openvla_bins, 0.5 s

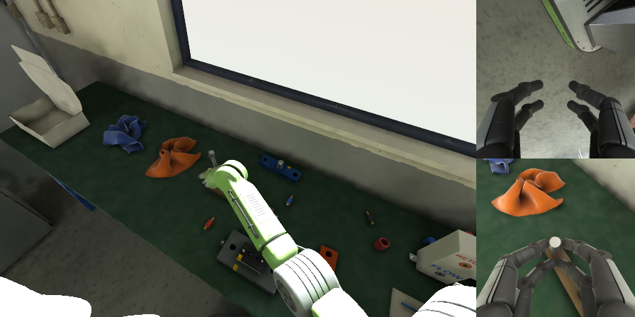R -100 67 858, -32 6 95, 87 -37 32, 18, tips 18 -17 146, 18 17 146, -18 7 147, -18 -7 147. L -365 789 738, 1 85 53, 78 33 -54, 39, tips 18 28 147, 18 -28 146, -18 -28 146, -18 28 147. Base. Head 0 50. Camera 1647, 0 -64 -77

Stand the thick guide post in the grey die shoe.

127 125 124 128 128 128 0 128 147 118 128 98 110 128 100 107 128 155 107 128 128 128 128 128 128 81 128 128 128 128 128 128 128 128 128 128 128 128 128 128 128 128 128
